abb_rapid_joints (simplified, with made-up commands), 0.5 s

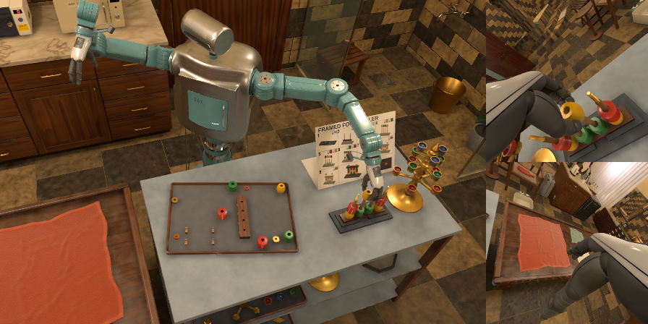R joints 122 58 -54 93 84 -115 31, 445 -363 1315, 0 0 -100, 100 0 0, 96, tips 15 -12 123, 21 106 124, 4 106 125. L joints 83 108 -86 71 93 -45 8, 294 787 979, 1 -1 -100, -72 -69 0, 31, tips 15 -23 124, 24 -68 125, 6 -68 125. Torso joints 290. Base. Camera 1449 569 2281, -64 -18 -75, -35 94 7
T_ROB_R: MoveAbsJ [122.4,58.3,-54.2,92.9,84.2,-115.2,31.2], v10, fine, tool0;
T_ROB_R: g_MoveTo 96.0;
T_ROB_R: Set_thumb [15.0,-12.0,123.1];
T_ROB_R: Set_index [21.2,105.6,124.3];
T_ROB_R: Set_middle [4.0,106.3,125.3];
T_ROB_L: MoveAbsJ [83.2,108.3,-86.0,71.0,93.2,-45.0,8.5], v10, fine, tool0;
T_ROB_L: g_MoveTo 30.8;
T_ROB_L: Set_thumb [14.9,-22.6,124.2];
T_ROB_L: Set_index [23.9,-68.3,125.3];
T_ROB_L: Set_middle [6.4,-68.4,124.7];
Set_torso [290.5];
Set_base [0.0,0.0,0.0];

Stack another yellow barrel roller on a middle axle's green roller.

T_ROB_L: MoveAbsJ [82.1,104.4,-100.1,68.0,99.9,-31.0,7.3], v150, fine, tool0;
T_ROB_L: g_MoveTo 16.3;
T_ROB_L: Set_thumb [17.0,-41.9,119.2];
T_ROB_L: Set_index [22.3,-58.0,122.8];
T_ROB_L: Set_middle [6.3,-60.6,121.8];
